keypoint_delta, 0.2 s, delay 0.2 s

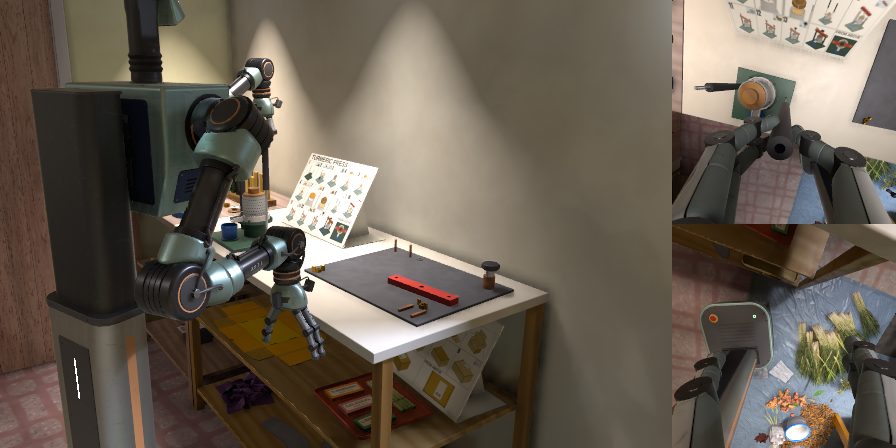R -95 601 1163, 5 100 -3, 82 -6 -57, 126, tips 0 -75 146, 12 74 147, -12 74 147. L -233 248 1902, 4 99 9, 71 4 -70, 9, tips 0 14 145, 12 -13 146, -12 -12 146. Base. Camera 1426, 0 27 96, 100 -1 0

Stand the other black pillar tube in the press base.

R500500500500500500500500500t500500500i500500500m500500500 L500566500493499506506500493t500479490i500518492m500520491 B500500500
